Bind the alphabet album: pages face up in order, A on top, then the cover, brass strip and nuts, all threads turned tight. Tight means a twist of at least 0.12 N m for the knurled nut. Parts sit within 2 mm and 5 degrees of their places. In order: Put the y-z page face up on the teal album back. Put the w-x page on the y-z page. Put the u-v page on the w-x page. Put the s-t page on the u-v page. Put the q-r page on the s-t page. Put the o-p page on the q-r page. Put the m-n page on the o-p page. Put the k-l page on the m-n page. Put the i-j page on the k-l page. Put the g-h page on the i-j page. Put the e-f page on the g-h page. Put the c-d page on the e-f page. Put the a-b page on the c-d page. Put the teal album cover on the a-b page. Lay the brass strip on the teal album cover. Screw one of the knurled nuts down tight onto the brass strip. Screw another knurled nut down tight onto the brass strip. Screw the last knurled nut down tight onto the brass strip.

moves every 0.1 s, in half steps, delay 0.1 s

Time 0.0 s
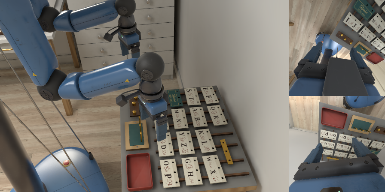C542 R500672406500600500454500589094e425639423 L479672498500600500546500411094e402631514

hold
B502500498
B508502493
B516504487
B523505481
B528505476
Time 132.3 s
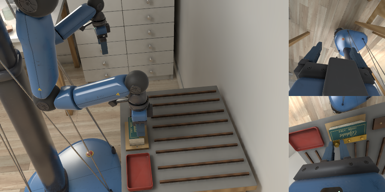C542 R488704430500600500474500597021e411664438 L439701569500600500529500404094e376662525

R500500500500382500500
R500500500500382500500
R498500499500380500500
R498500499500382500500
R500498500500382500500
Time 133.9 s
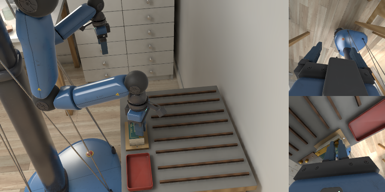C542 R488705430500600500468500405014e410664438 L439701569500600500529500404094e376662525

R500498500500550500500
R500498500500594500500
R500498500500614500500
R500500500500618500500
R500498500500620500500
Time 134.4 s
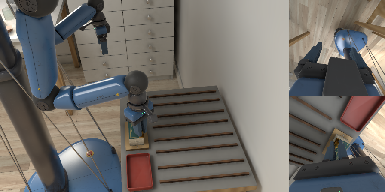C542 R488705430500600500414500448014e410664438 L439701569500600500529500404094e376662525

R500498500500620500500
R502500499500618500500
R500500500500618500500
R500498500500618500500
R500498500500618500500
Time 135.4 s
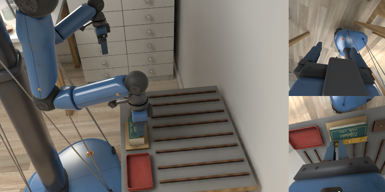C542 R488705430500600500513500599014e410664438 L439701569500600500529500404094e376662525

R500500500500618500500
R500498500500618500500
R500498500500618500500
R500498500500618500500
R500498500500620500500
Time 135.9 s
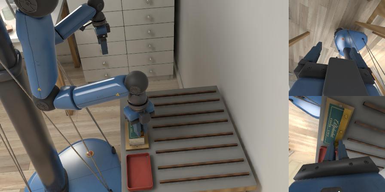C542 R488705430500600500595500532014e410664438 L439701569500600500529500404094e376662525

R500498500500620500500
R500498500500618500500
R500498500500618500500
R500498500500618500507
R500498500500618500500
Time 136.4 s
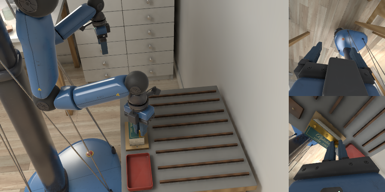C542 R488705430500600500570500428014e411664438 L439701569500600500529500404094e376662525

R500498500500610500500
R500498500500570500500
hold
hold
hold
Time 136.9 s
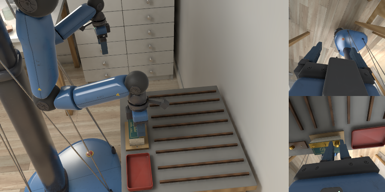C542 R488704430500600500513500401021e411664438 L439701569500600500529500404094e376662525

hold
hold
R500500500500450500500
R500500500500402500500
R500500500500384500500
R500500500500382500500
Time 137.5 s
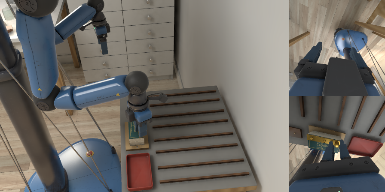C542 R488705430500600500566500425021e411664438 L439701569500600500529500404094e376662525

R500500500500382500500
R498500501500382500500
R498500501502380499500
R500498500502380499500
R500498500500382500500
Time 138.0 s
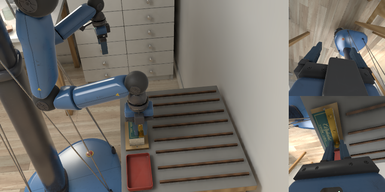C542 R488705430500600500596500527021e410664438 L439701569500600500529500404094e376662525

R500500500500382500500
R500500500500382500500
R500500500500382500500
R500500500500382500500
R500500500500382500500
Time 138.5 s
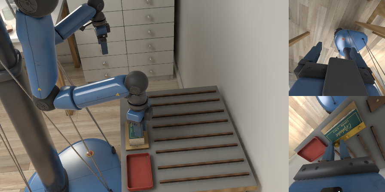C542 R488705430500600500518500598021e410664438 L439701569500600500529500404094e376662525

R500498500500382500500
R500498500500382500500
R500500500500382500500
R500500500500380500500
R500500500500382500500
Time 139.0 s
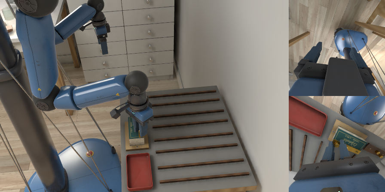C542 R488705430500600500419500559021e410664438 L439701569500600500529500404094e376662525

R500500500500382500500
R500500500500382500500
R500500500500382500500
R500500500500382500500
R500498500500382500500
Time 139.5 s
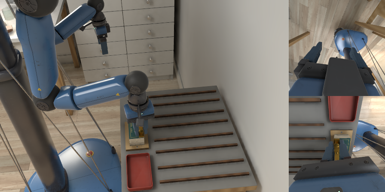C542 R488705430500600500411500454021e410664438 L439701569500600500529500404094e376662525

R500498500500382500500
R500500500502390499491
R500500500502430499500
R500500500500476500500
hold
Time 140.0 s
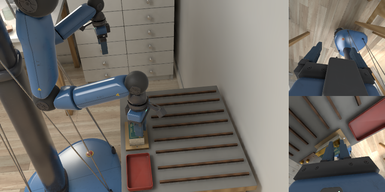C542 R488705430500600500467500405021e410664438 L439701569500600500529500404094e376662525

hold
R500500500500500500500
R500500500500508500500
R500500500500550500500
R500500500500594500500
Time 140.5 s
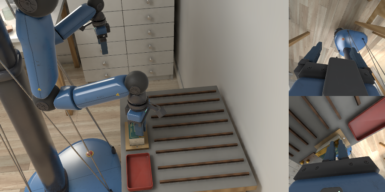C542 R488705430500600500453500412014e410664438 L439701569500600500529500404094e376662525

R500500500500614500500
R500500500500618500500
R500500500500618500500
R500500500500618500500
R500500500500618500500
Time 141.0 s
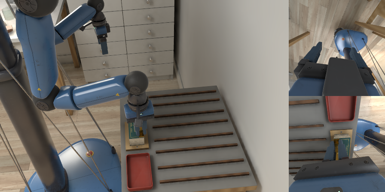C542 R488705430500600500400500502014e410664438 L439701569500600500529500404094e376662525

R500500500500618500500
R500500500501620502500
R500500500501620502500
R500498500498618501500
R500498500498618501500
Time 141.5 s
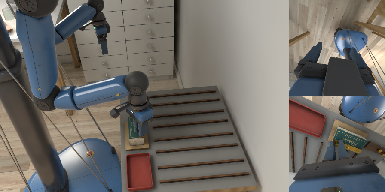C542 R488705430500600500458500591014e411664438 L439701569500600500529500404094e376662525

R500500500500618500500
R500500500500618500500
R500498500500618500500
R500498500500620500500
R500500500500620500500
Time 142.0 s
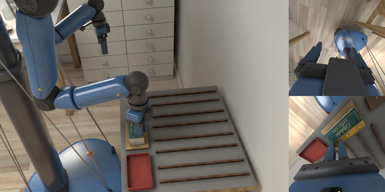C542 R488705430500600500564500577014e411664438 L439701569500600500529500404094e376662525

R500500500500618500500
R500498500498618501500
R500498500498618501500
R500500500500618500500
R500500500500618500500
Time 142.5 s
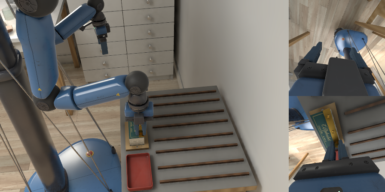C542 R488705430500600500597500477014e410664438 L439701569500600500529500404094e376662525

R500498500500620500500
R500498500498620501507
R500498500498618501500
R500498500500610500500
R500498500500568500500
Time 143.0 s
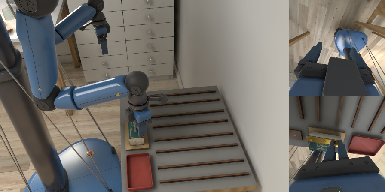C542 R488705430500600500523500403014e411664438 L439701569500600500529500404094e376662525

R500498500500524500500
R500500500
hold
hold
hold
R500500500500450500500
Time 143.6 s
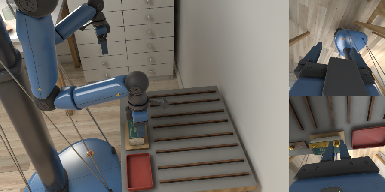C542 R488705430500600500513500401021e411664438 L439701569500600500529500404094e376662525

R500500500500400500500
R500498500500384500500
R500498500500382500500
R500500500502382499500
R500500500502382499500
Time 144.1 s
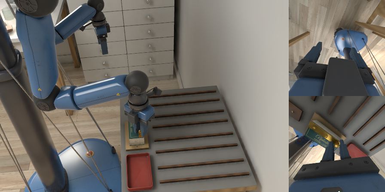C542 R488705430500600500592500461021e411664438 L439701569500600500529500404094e376662525

R500500500500382500500
R500500500500380500500
R500500500500382500500
R500500500500382500500
R500498500500382500500
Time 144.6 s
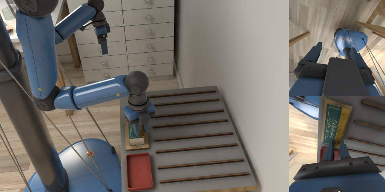C542 R488705430500600500575500566021e410664438 L439701569500600500529500404094e376662525

R500498500502382499500
R500500500502382499500
R500500500500380500500
R498500501498380501500
R500500500500382500500
